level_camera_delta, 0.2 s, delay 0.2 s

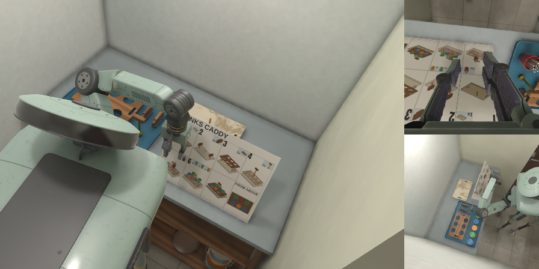R 28 975 669, 1 100 0, -93 1 38, 36. Base. Camera 1219, 10 79 61, 99 -13 0

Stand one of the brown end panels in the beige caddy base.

R434510580500503501500 B500500500
